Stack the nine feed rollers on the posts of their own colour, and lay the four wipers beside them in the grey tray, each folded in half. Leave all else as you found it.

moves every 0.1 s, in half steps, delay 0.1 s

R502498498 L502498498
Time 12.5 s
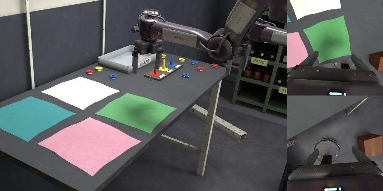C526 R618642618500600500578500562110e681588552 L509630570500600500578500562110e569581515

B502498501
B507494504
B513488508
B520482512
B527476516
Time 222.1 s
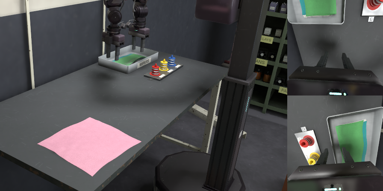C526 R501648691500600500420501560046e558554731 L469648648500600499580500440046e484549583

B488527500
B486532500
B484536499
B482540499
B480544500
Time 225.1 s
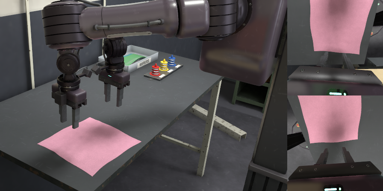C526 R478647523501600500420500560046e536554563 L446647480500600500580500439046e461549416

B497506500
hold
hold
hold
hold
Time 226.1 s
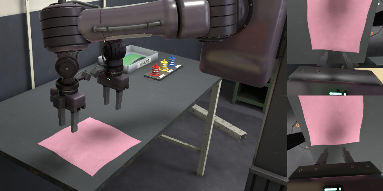C526 R478650521501600500420500560046e535555559 L446650478500600500580500439046e461550412

R501550496500498502500 L505548495500496500500
R501556496500496502500 L505554495
R503558496 L507558493500496500500
R502556498500498502500 L507556495
R502550498 L504550499
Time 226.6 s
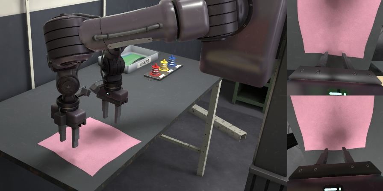C526 R477664520500600500419500558046e535562555 L447664476500600500582500442046e462556414

R502542500 L502542500
R502530500 L502530500
R502518500 L502516498
L504506501
L504500501
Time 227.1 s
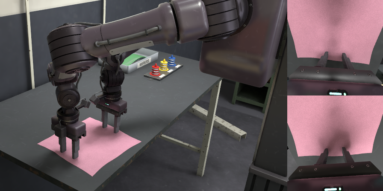C526 R477674520500600500418500558046e535567550 L446673476500600500582500442046e463562417

R504498501
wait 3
R504498501
L504496503
hold
R504498501
hold
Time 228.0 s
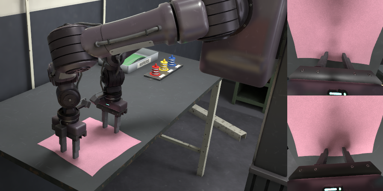C526 R477674520500600500418500558046e535567551 L447673476500600500582500442046e463562417

hold
R504500501 L502500500
R504502501 L502502500
R504506503
R502506500 L504500499
R502508502 L502502500
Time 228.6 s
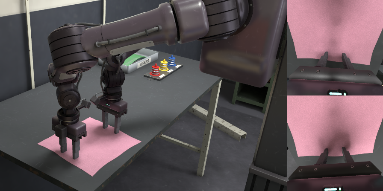C526 R478674520500600500418500558046e535568551 L447674476500600500582500442046e463562417

L502502500
R504506503500500500490 L502500500500500500490
R504506503500500500490 L500502500500500500490
R502506500500500500490 L502502500500500500490
hold
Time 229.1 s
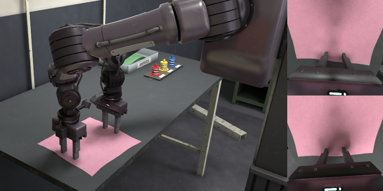C526 R477674520500600500418500558039e535568550 L447674476500600500582500442046e463562417

R504506501500500500490
R504506501500500500490 L502504500500500500490
R504506501500500500490 L502502500500500500490
R504506501500500500490 L502502498500500500490
R504506501500500500491 L502504498500500500490
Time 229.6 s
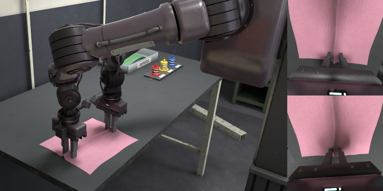C526 R477674520500600500418500558019e534568550 L447674477500600500582500442020e463562417

R504508501500500500491 L502504498500500500491
R504506501500500500495 L502504498500500500491
R506506501500500500495 L502504498500500500495
hold
hold
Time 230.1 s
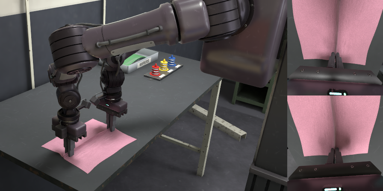C526 R478674520500600500418500558003e534568550 L447674477500600501581501442003e463563417

hold
hold
L505506497
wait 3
R502504502
hold
R502506502
hold
hold
R504504503
hold
hold
R502506502
hold
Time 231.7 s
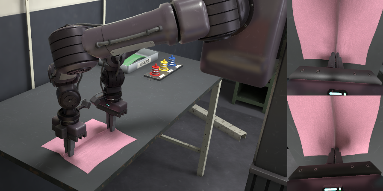C526 R478674520500600500418500558003e534568550 L447674477500600501581501442003e463562417

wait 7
R502504502
hold
hold
R502506502
hold
hold
hold
hold
L505508497
hold
R502504502 L505506497
hold
R502506502
hold
hold
R502494502 L505494497
R504480503500502502500 L505480497498500498500
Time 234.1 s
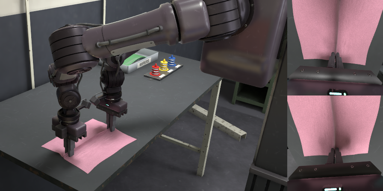C526 R478674520500600500418500558003e534568550 L447674477499600501581501442003e463563417

R504466501 L502464500
R504458501 L504456501
R504452501 L504450499
R504448501 L502448498
R504446501 L500446500
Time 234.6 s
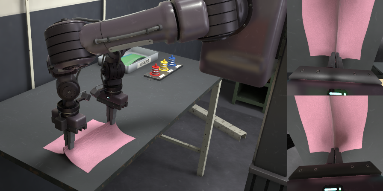C526 R477665520499600500419499558003e535564554 L447665476501600500581500442003e462558414

R504446501 L502444500
R504444503 L502442498
R504440503e498466512 L502442500
R505440509502500502500e496452514 L505442505499500504500
R506442515503498506500e503450521 L507442511503498506500
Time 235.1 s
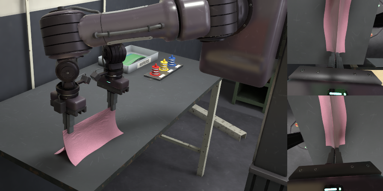C526 R477650520499600500419499558003e536556559 L447650476501600500581500442003e461552410

R507446525505496509500e509454523 L509444521505496509500
R507450533507496511500e515452526 L512448528507496511500
R509456540507498511500e518454527 L513454536506498513500
R510460544507498509500 L513460540505498511500e494476527
R512464546507498509500 L514464542505498509500e493464535
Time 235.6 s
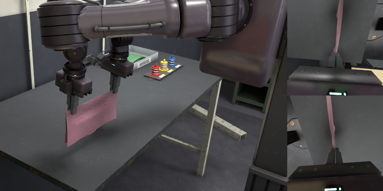C526 R478635527490599505418489556003e540542567 L449636483492600505582510444003e461547409

R511470548505498509500 L514470544505498509500
R511474550505498507500 L514474546505498507500
R511478550505498505500 L514478546505498507500e498486542
R511482548505498505500 L514482546503498506500e497476548
R511486548503498506500 L514484546503498506500e499482550
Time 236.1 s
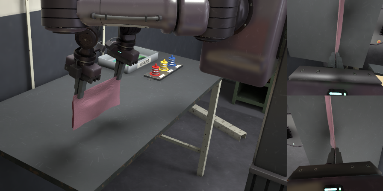C526 R481628540483598510418481554003e549537575 L452628495484598510583518447003e459540418

R511488550503498506500 L514488546503498505500e502494547
R513492548503498505500 L516492545503500505500e502500545
R511492548503500505500 L512492546503500505500
R510496544504500503500 L512496542503498505500
R509498525 L509498523
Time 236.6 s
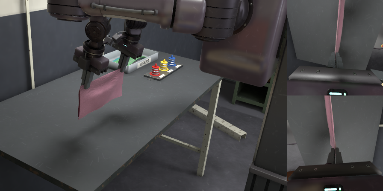C526 R483625554478597512418475552003e559535581 L455625508480597512582524448003e460537430

hold
hold
hold
R500498498
hold
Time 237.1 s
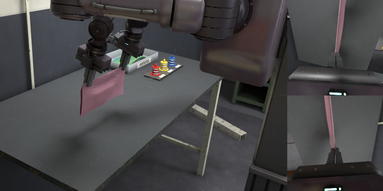C526 R484625557478597513418474551003e561535582 L456625512479597513582525449003e460538433

hold
hold
hold
B501499500
B502495500
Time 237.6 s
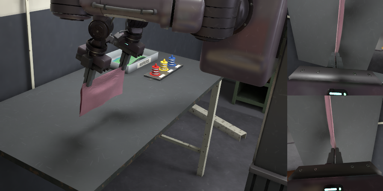C526 R484625557478597513418474551003e561535582 L456625512479597513582525449003e460538433

B505489500
B508483501
B510477501
B512471501
B514466500
